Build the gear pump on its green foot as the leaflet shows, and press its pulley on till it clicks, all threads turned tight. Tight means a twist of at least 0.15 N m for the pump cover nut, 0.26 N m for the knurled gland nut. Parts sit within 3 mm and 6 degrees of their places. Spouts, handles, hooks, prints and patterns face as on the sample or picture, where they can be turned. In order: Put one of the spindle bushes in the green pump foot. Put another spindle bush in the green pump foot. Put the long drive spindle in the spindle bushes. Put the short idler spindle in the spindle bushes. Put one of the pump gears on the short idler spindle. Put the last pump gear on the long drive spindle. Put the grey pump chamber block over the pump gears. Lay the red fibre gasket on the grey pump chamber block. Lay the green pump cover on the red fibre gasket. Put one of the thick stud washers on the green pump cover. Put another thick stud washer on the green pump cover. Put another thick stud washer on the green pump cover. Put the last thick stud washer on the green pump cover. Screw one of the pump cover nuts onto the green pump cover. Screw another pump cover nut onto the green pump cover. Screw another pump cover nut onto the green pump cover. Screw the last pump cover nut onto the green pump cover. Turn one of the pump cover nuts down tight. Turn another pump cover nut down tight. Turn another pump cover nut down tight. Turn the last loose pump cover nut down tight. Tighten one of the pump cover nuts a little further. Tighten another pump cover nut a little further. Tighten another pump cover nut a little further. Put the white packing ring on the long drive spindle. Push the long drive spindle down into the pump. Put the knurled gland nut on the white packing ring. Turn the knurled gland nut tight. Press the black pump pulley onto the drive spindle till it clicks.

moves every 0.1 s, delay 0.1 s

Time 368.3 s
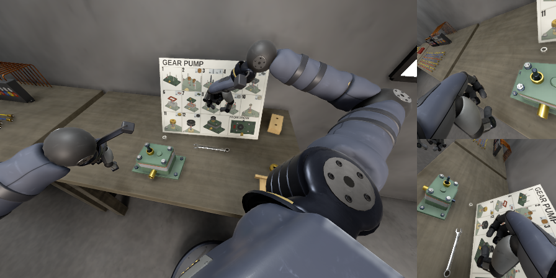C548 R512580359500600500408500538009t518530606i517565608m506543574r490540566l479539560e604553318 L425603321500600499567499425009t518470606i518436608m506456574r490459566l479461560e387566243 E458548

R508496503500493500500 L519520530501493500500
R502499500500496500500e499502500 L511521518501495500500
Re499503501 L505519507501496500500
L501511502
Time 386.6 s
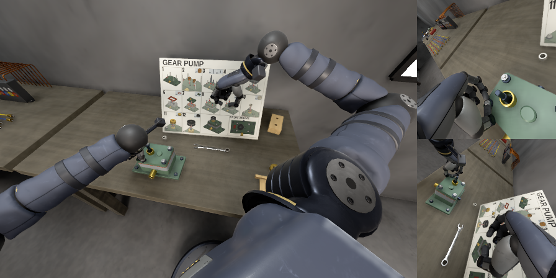C548 R515579360500600500405500532009t518530606i518564608m506543574r490540566l479539560e604554318 L431617330500600500581500441002t518467606i520443609m507456572r490460563l479460557e398572254 E458548

Lt504475484i505524481m500500497r500500497
L500501499500501500500t504475483m500500497r500500497l500500498
L499501499500502500500m500500497r500500497l500500498
L499501499500504500500
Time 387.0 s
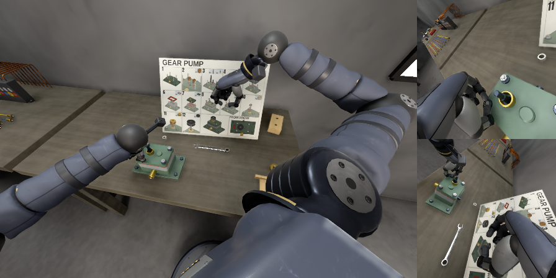C548 R515579360500600500405500532009t518530606i518564608m506543574r490540566l479539560e604554318 L431617330500600500580500440002t517466607i518443609m507456568r490460560l479460555e398572253 E458548

L499501499500507500500m500500497r500499498l500499498
L499501499500512500500e491497492
L499501499500516500500m500500497r500499498l500499498
L499501500500517500500
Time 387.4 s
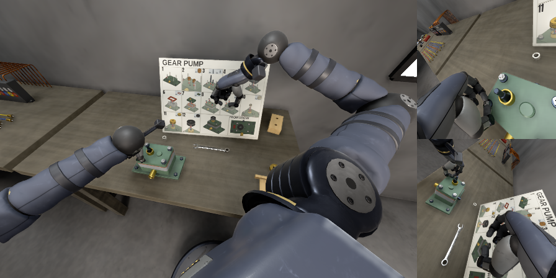C548 R514579360500600500405500532009t518530606i518564608m506543574r490540566l479539560e604554318 L431617330500600500571500430002t518466607i518443609m507456564r490459558l479460552e395571251 E458548

L499501500500517500500
L500501500500511500500m500499499r499498499l500499499
hold
hold
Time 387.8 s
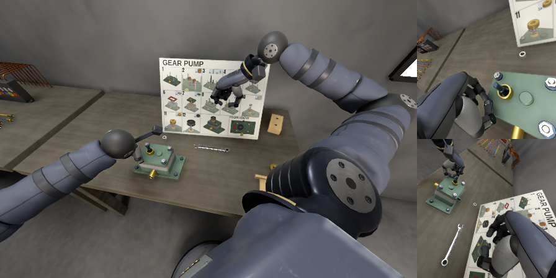C548 R515579360500600500405500532009t518530606i518564608m506543574r490540566l479539560e604554318 L431617330500600500557500418003t520467607i518443609m507455562r490458556l478459551e392570248 E458548

L500501500500505500500
L500501500500508500500
L500501500500509500500e495497495
L500501500501509500500
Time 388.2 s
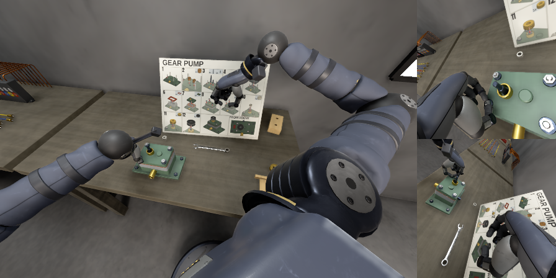C548 R515579360500600500405500532009t518530606i518564608m506543574r490540566l479539560e604554318 L431617330500600499552500414003t520467607i518443609m507455562r490457556l478458551e391570247 E458548

L500501500501506500500
L500502500500503500500
Lt498474482i506525479
hold
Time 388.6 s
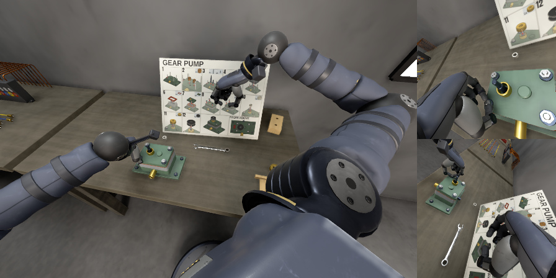C548 R515579360500600500405500532009t518530606i518564608m506543574r490540566l479539560e604554318 L431617330500600500546500411003t521467607i518442609m507455562r490457556l478458551e390569245 E458548

L500502500500500500500
L500502500500496500500
L500502500500492500500
L500502500500493500500
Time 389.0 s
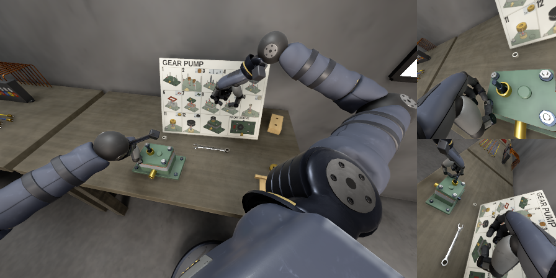C548 R515579360500600500405500532009t518530606i518564608m506543574r490540566l479539560e604554318 L431617330500600500549500413003t520467607i518443609m507455562r490457556l478458551e391570247 E458548

hold
L500502500500503500500
L500502500500508501500
L500502500500510500500
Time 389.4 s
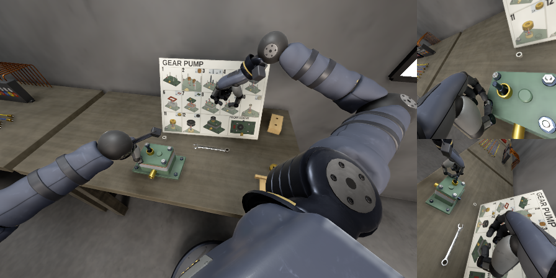C548 R515579360500600500405500532009t518530606i518564608m506543574r490540566l479539560e604554318 L431617330500600500549500413003t520466607i518442609m507455562r490457556l478458551e391570246 E458548

L500502500500508500500
L500502500500505500500
hold
hold
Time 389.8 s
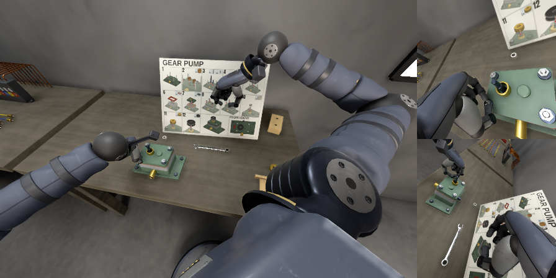C548 R515579360500600500405500532009t518530606i518564608m506543574r490540566l479539560e604554318 L431617330500600500543500410003t520467607i518442610m507455562r490457556l478458551e390570245 E458548

L500502500500496500500t498475482
L500502499500492500500e504497506
L500502499500493500500
hold
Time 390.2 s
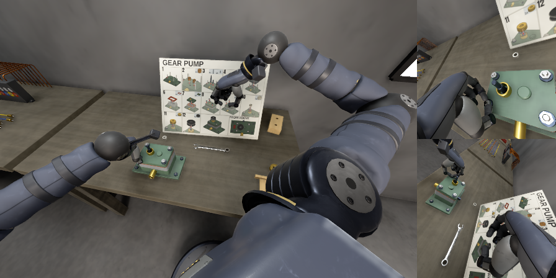C548 R515579360500600500405500532009t518530606i518564608m506543574r490540566l479539560e604554318 L431617330500600500551500414003t519466607i518443609m507455562r490457556l478458551e390569246 E458548

L500502500500505500500
L500502500500512500500
L500502500500513500500
L500502500499511500500
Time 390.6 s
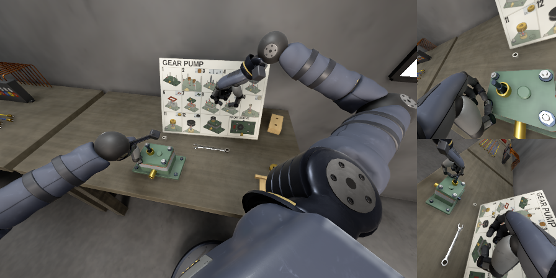C548 R515579360500600500405500532009t518530606i518564608m506543574r490540566l479539560e604554318 L431617330500600500541500409003t520466607i518442610m507455562r490457556l478458551e389569245 E458548

L500502500499507500500
hold
Lt496475482i506526478
hold
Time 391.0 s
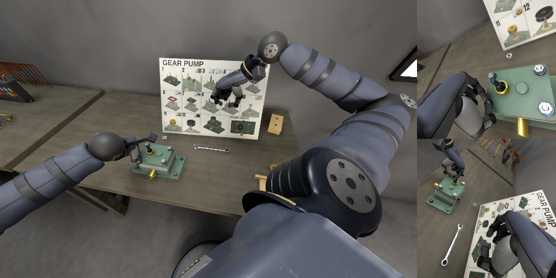C548 R515579360500600500405500532009t518530606i518564608m506543574r490540566l479539560e604554318 L431617330500600499536500407003t520467607i518442610m507455562r490457556l478458551e388568244 E458548

hold
R498500499500496500500 Lt497486492i503515490
R496501498500491500500 L499501499t501500500i500501500
R492504496500487499500 Lt500502500i499499500
R487507493500484500500 L500501499500501500500t500503500i499497500
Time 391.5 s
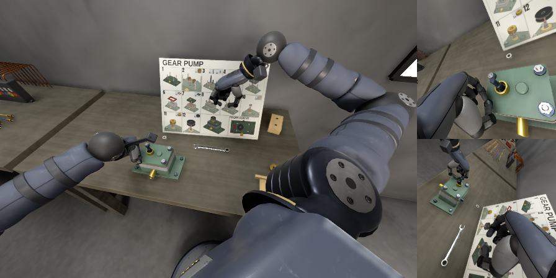C548 R513580359500600500402500521009t518530606i518564608m506543574r490540566l479539560e603553319 L431617330500600499535500406004t521467607i518442610m507455562r490457556l478458551e388568244 E458548

R481510489500483500500 L500500499t499505500i499494500m500500501r500501501l500500501
R476512487500482500500 L500499499t498503500i499494499m500501505r500502505l501501504
R473514485500482500500 L499493500t498501499m500502507r500501505l501503505
R471515484500482500500 L498488497500501500500i500499498m500502508r500501503l501502506
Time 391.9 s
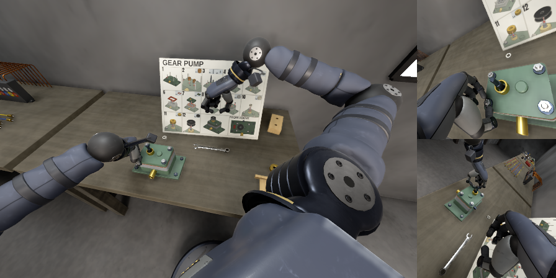C548 R503585354500600500400500494009t518530606i517564608m506543574r490540566l479539560e597551326 L431616330500600499535500406011t519471607i517435609m507456567r490459560l478460554e388568244 E458548

R470515483500482500500 L490486485500502500500m500500506r500500502
R471514482500482500500 L481487473500504500500t499499500m500500504r500500502l500500503
R472513481500482500500 L475487463500504500500r500500502
R472512481500482501500 L472487458500504500500m500500502r500500502l500500502e475490454
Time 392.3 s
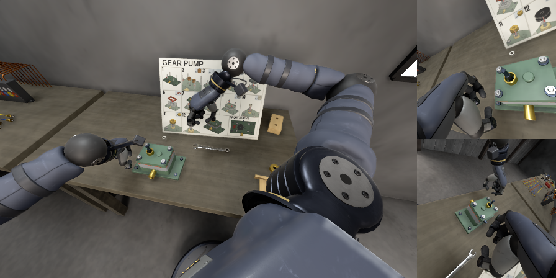C548 R489592346501600500407501464009t518530606i517564608m506543574r490540566l479539560e587549335 L423610317499600500530500404009t518470607i518436607m507457573r490459563l478461559e381566233 E458548

R472512482500482501500e472495519 L471487457500504500500r500500502e476489448
R473513482500482500500 L472488458500504500500r500500502e481491447
R470512480500482500500 L473487458500504500500e485489446
R467513479500482500500 L472487457499504500500r500501501
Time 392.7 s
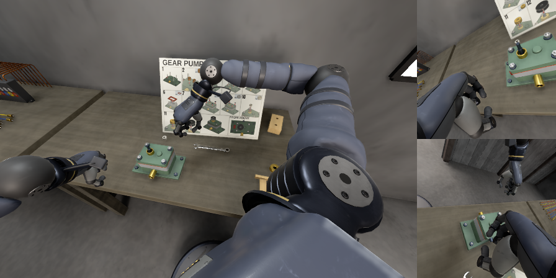C548 R478596339501600500418501443009t518530606i517564608m506543574r490540566l479539560e574547343 L412605301499600501525501403009t518470607i518436607m507457574r490459565l478461560e372561210 E458548

R465513478499482500500 L472487457499503499500r500501501
R464513478500482500500 L472486457499503499500
R466515479500482501500 L473485457500503500500
R470518482500482501500e456506509 L474485457500502500500
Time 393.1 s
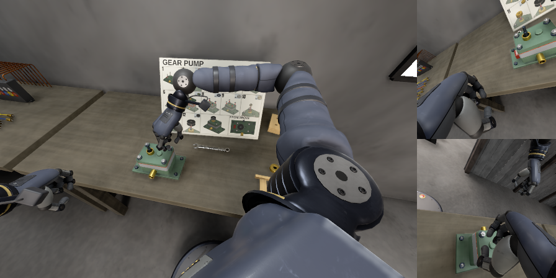C548 R463602329501600500437500422009t518530606i517564608m506543574r490540566l479539560e554549350 L400598282500600500520500402009t518470607i518436607m507457574r490460566l478461560e371557185 E458548

R478520486500483500500e464506506 L474485458
R486521491500485500500e471508503 L474484458
R493519496500489500500 L474484457
R497515499500494501500 L474484458
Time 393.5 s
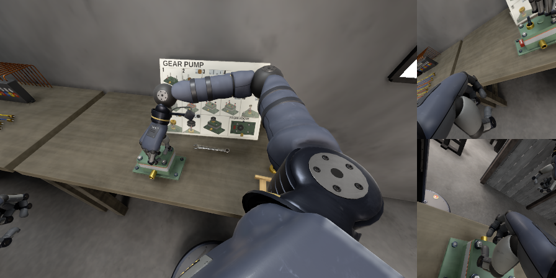C548 R456612325501600500455500410009t518530606i517564608m506543574r490540566l479539560e541553352 L388593264500600500519500402009t518470607i518436607m507457574r490460566l478461560e378553161 E458548

R500508500500497501500 L474484458
L474484457
L473484457499499500500
L473484458
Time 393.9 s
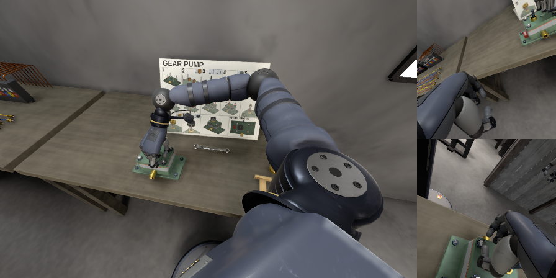C548 R455614325500600500458500409009t518530606i517564608m506543574r490540566l479539560e540555352 L376586245500600500520500402009t518470607i518436607m507457574r490460566l478461560e388550143 E458548

R500500500 L475485461e522500474
L478487465e518502481
L482491472e514502487
L487494481
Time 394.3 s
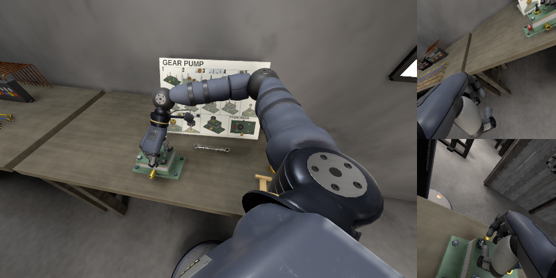C548 R456613325500600500458500409009t518530606i517564608m506543574r490540566l479539560e540554352 L367579230500600500520500402009t518470607i518436607m507457574r490460566l478461560e397550134 E458548

L494498490
L498499497
hold
hold
R500503500500495500500
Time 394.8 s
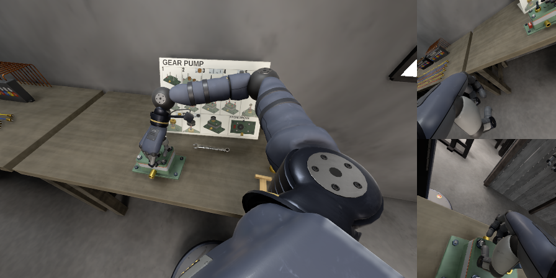C548 R456613325500600500458500409009t518530606i517564608m506543574r490540566l479539560e540554352 L365578228500600500520500402009t518470607i518436607m507457574r490460566l478461560e398550133 E458548

R500505499500490500500e489501500
R500507499500490500500e489501500
R500508500500493500500
R501507500
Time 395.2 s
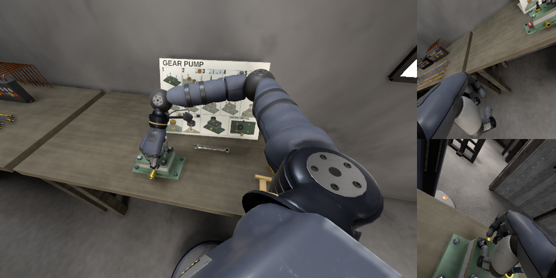C548 R456616325500600500469500405009t518530606i517564608m506543574r490540566l479539560e537555352 L365579228500600499520499402009t518470607i518436607m507457574r490460566l478461560e398550133 E458548

R501504500500499500500
hold
hold
hold
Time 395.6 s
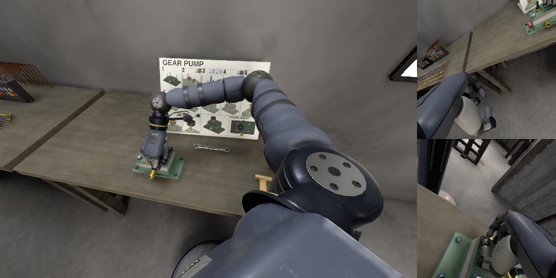C548 R456617325500600500471500404009t518530606i517564608m506543574r490540566l479539560e536556352 L365579228500600500520500402009t518470607i518436607m507457574r490460566l478461560e398550133 E458548

Rt500505500i501495500
R499500500
Ri501495500
Rt500499500i500495500
Rt500497500i500494499
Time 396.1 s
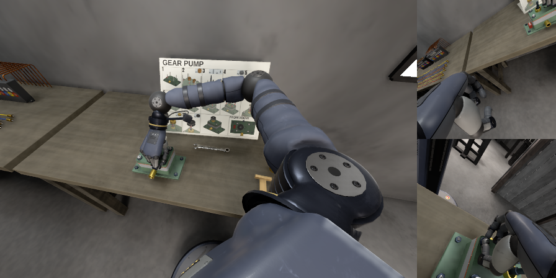C548 R455617325500600500471500404003t518533606i519559609m506543574r490540566l478539560e536556352 L365579228500600500520500402009t518470607i518435607m507457574r490460566l478461560e398550133 E458548

Ri500494499
hold
Rt501510496i502492495m500500498r500501499l501501499
Rt502520490i504484488m500500497r500500497l501500497
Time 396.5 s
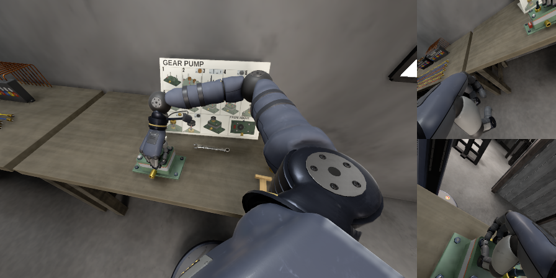C548 R455617325500600500471500404002t518532606i519556608m506543573r490540565l479539559e536556352 L365579228500600500520500402009t518470607i518436607m507457574r490460566l478461560e398550133 E458548

Rt503526485i505478483m500500497r500500497l501500497
Rt503524485i505477482m500500497r500500497
Rt503524484i506476481m500500497r500500497l501500497
Rm500500497r500500497
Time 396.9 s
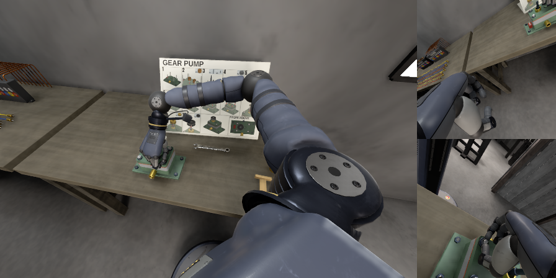C548 R455617325500600500471500404002t518533607i519557609m506544570r490540562l479539556e536556352 L365579228500600500520500402009t518470607i518436607m507457574r490460566l478461560e398550133 E458548

R501502501500502500500m500500497r500500497l500500498
R501502501500505500500m500500497r500501497l500500498
R501502501500507500500
R501502501500511500500m500500497r500501498l500501498
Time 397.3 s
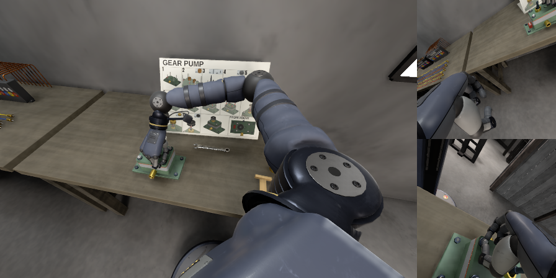C548 R455617325500600500465500406001t517534607i518557609m506544566r490541558l479539553e538556352 L365579228500600500520500402009t518470607i518436607m507457574r490460566l478461560e398550133 E458548

R501502501500515500500
R501502501500517500500
R501502501500517500500t504524483m500501498r499501499l500501499e513494500
R501502501500511500500 Le500501499
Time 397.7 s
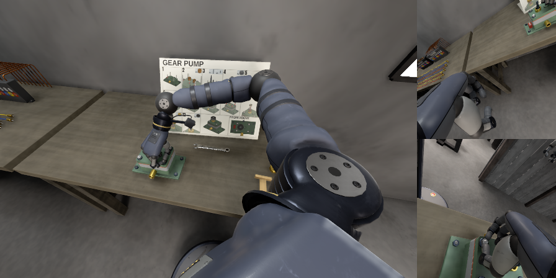C548 R455615325500600500443500418002t516534607i518557609m506544563r490542557l479540552e543553352 L365577228500600500520500402009t518470607i518436607m507457574r490460566l478461560e397549134 E458548

Re504500500 Le501497498
Rr500501499l500501499
hold
R501502501500501500500
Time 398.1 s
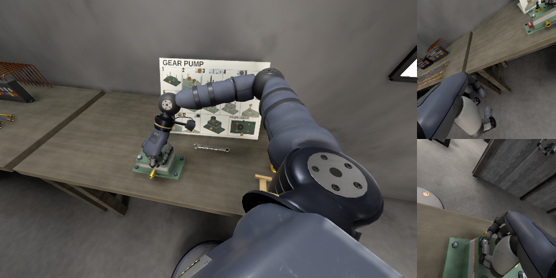C548 R455617325500600500442500419002t516534607i518557609m506545562r490543556l478541551e544554352 L365579228500600500520500402009t518470607i518436607m507457574r490460566l478461560e398550133 E458548

R501502501500505500500
R501502501500510500500
R501502501500515500500
R501502501500517500500
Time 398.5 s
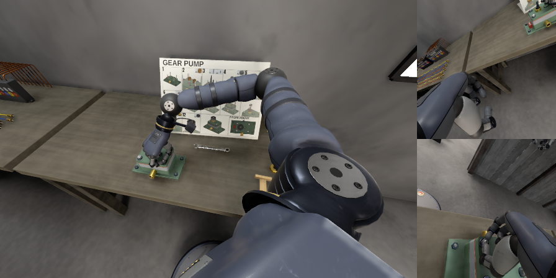C548 R455617326500600500429500430002t516534607i518557609m506545562r490543555l478542551e547553352 L365579228500600500520500402009t518470607i518436607m507457574r490460566l478461560e398550133 E458548

R501502501500516500500
R501502501499513500500
R501502501499508500500
hold
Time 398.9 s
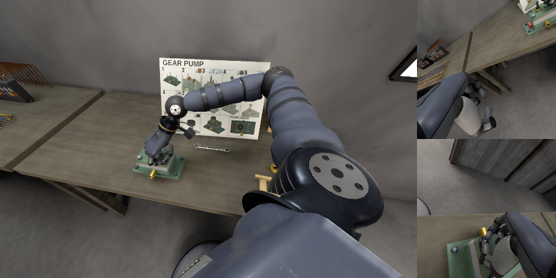C548 R455617326500600500419500441002t516534607i518557609m506545562r490543555l478542551e550553351 L365579228500600500520500402009t518470607i518436607m507457574r490460566l478461560e398550133 E458548

hold
R501502500500505500500
R501502500500510500500e504495500
R501502501500514500500
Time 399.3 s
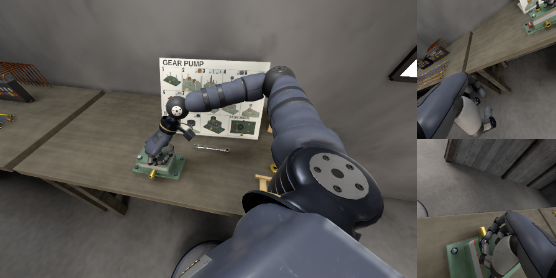C548 R455617326500600500414500449002t516534607i518557609m506545562r490543555l478542551e551552351 L365579228500600500520500402009t518470607i518436607m507457574r490460566l478461560e398550133 E458548

R501502501500517500500
R501502501500516500500
R501502500500513500500
R501502500500508500500
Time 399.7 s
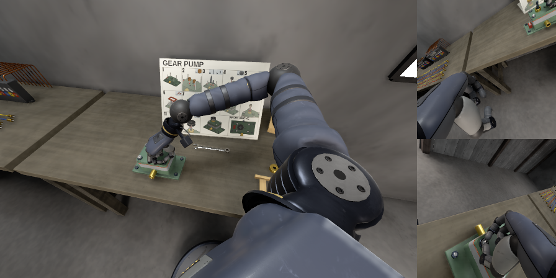C548 R456617326500600500406500467002t515534607i518557609m506545562r490543555l478542551e553550351 L365579228500600500520500402009t518470607i518436607m507457574r490460566l478461560e398550133 E458548

hold
hold
R501502500500508499500e501496500
R501503501500515499500
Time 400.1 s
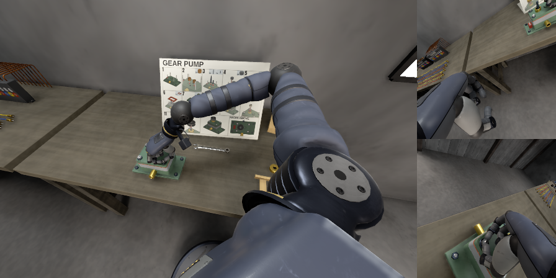C548 R456617326500600501403500474002t515534607i518557609m506545562r490543555l478542551e553549351 L365579228500600499520500402009t518470607i518436607m507457574r490460566l478461560e398549133 E458548

R501503500500518500500
R501502501499517500500
R501502501499511500500
R501503500500505500500
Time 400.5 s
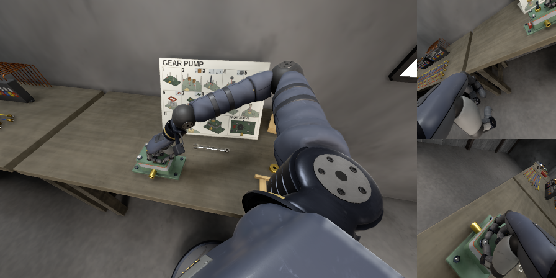C548 R456617326500600500400500492002t515534607i518557610m506545562r490543555l478542551e554549350 L365579228500600500520500402009t518470607i518436607m507457574r490460566l478461560e398550133 E458548

hold
Rt508524482
R501503500500502499500
R501503500500505499500
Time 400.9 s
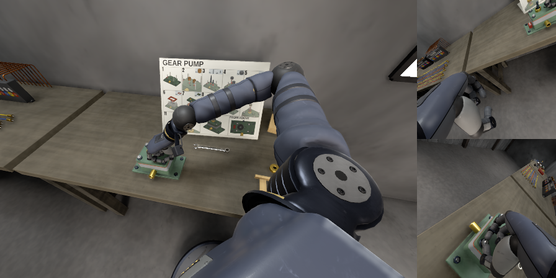C548 R456617326500600500400500494002t515534607i518557610m506545562r490543555l478542551e554549350 L365579228500600500520500402009t518470607i518436607m507457574r490460566l478461560e398550133 E458548

R501503500500508500500
R501503500499510500500
R501502500499510500500e498500500
hold
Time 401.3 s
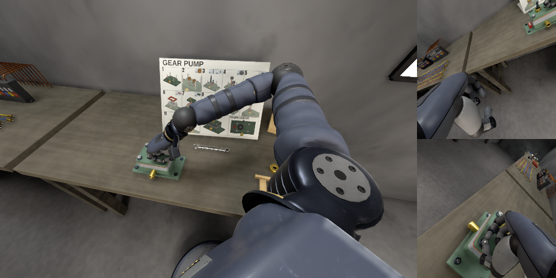C548 R456617326500600500400500505002t515534607i518557610m506545562r490543555l478542551e554550350 L365579228500600500520500402009t518470607i518436607m507457574r490460566l478461560e398550133 E458548

R501502499500503500500
hold
hold
R501502499500505500500
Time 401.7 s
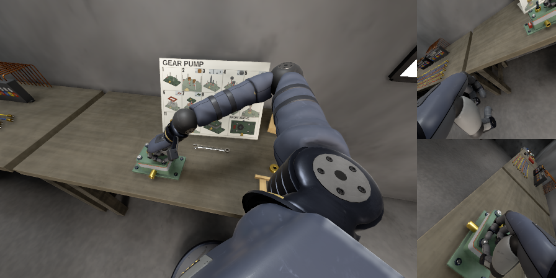C548 R456617326500600500400500507002t516534607i518557610m506545562r490543555l478542551e554550350 L365579228500600499520500402009t518470607i518436607m507457574r490460566l478461560e398550133 E458548

R501502499500509500500
R501502499500511499500
R501502499500510499500
R501502499500507500500
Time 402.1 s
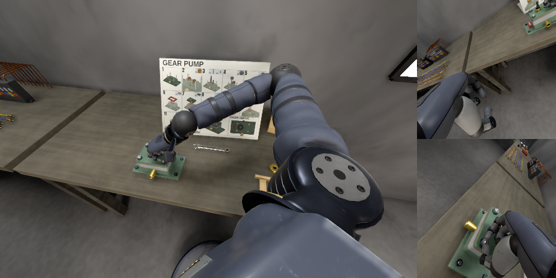C548 R456617326500600501402500521002t515534607i518557610m506545562r490543555l478542551e553551351 L365579228500600499520500402009t518470607i518436607m507457574r490460566l478461560e398550133 E458548

hold
hold
R500500500500500500500
hold
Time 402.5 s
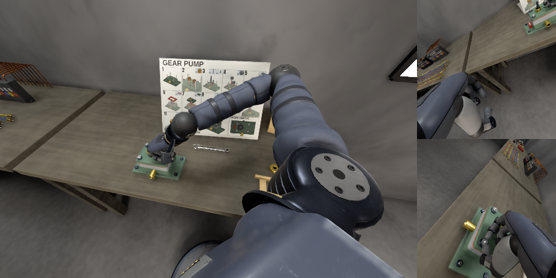C548 R456617326500600501402500522002t515534607i518557610m506545562r490543555l478542551e553551351 L365579228500600499520500402009t518470607i518436607m507457574r490460566l478461560e398550133 E458548

hold
hold
Rt507522485i505479485
Rt503510495i502490495
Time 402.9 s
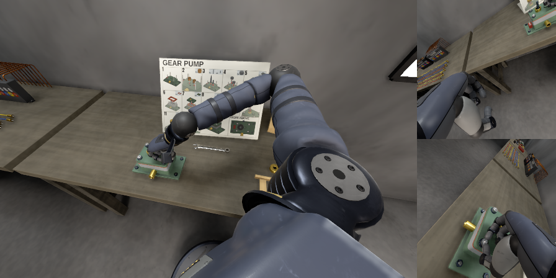C548 R456617326500600501402500522002t516534608i518557610m506545562r490543555l478542551e553551351 L365579228500600499520500402009t518470607i518436607m507457574r490460566l478461560e398550133 E458548

Rt500499500i500501500
Rt500498500i500502500
Rt500497500i499504500
Rt500495501i499504500
Rt501494500i499507499m500499504r500499504l500499503
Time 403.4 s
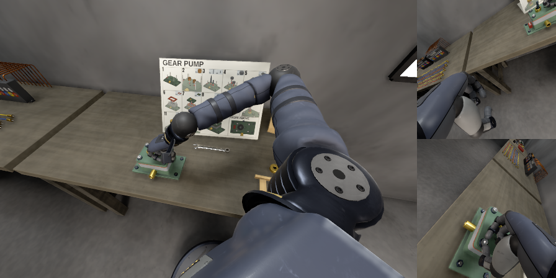C548 R456617326500600501402500522007t516530608i518561610m506545562r490543555l478542551e553551351 L365579228500600500520500402009t518470607i518436607m507457574r490460566l478461560e398550133 E458548

Rt501499499i500504499m500499506
Rt501501499i500502499m500501507r500498507l500498506
Rt501502499m500500506r500499504l500499503
Rm500500505
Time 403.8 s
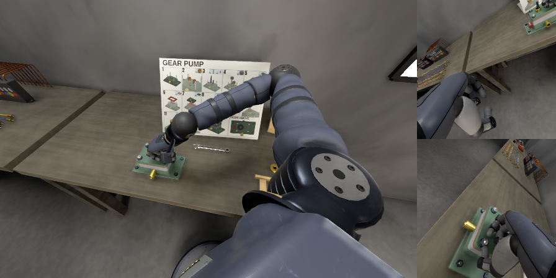C548 R456617326500600501403500522011t517529607i518565608m506544570r490540562l478539556e553551351 L365579228500600500520500402009t518470607i518436607m507457574r490460566l478461560e398550133 E458548

Rm500499504r500500502l501500502
Ri500499499m500500502
Rm500500501r500500502
Rr500500502l500500502
R500500500500499500500
R500501499499492500500
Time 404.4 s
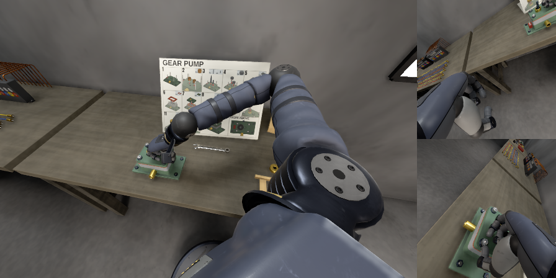C548 R456617326500600501402500522009t517529606i518564608m506543574r490540565l479539559e553551351 L365579228500600499520500402009t518470607i518436607m507457574r490460566l478461560e398550133 E458548

R501502499499482499500
R501501499500473499500e501488499
R499500500500469500500
R499499500500468501500
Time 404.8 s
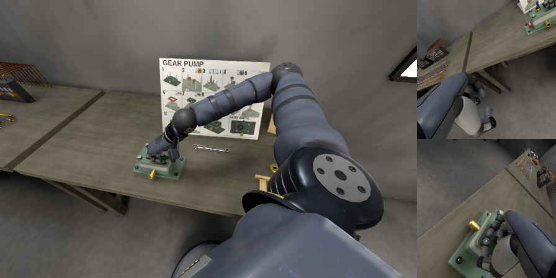C548 R456618326501600500400501492009t517529606i518564608m506543574r490540566l478539559e553548350 L365579228500600500520500402009t518470607i518436607m507457574r490460566l478461560e398550133 E458548

R499500500500468500500
R499500499500467500500e490514502
R499500498499464500500
R500500499499460500500
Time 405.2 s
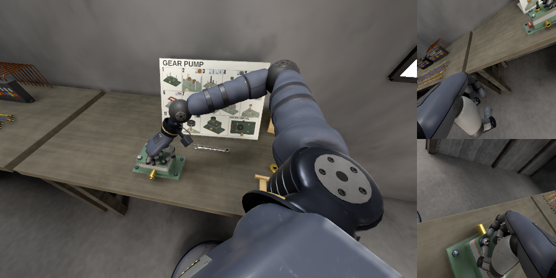C548 R456617326501600500419501441009t517529606i518564608m506543574r490540566l478539559e549551351 L365578228500600499520499402009t518470607i518436607m507457574r490460566l478461560e398550133 E458548

R499499499499461501500
R500500498500467501500
R500500498500477500500
hold
